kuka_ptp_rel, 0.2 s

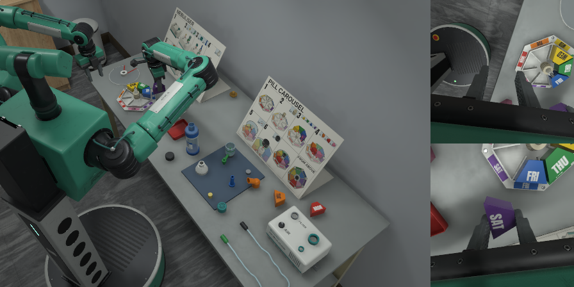R joints 107 13 -111 87 -73 73 106, 602 8 117, 1 1 -100, 60 80 1, 37. L joints 128 51 -118 127 111 -78 139, 443 218 199, 0 -1 -100, 95 -32 0, 42. Torso joints 557. Base. Camera -412 -860 1239, 57 32 -76, 49 -87 1

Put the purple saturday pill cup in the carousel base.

R: PTP_REL {A1 -1.98, A2 -4.82, A3 1.36, A4 -0.57, A5 -1.41, A6 0.04, A7 -8.89}
R: GRIP(27.2)
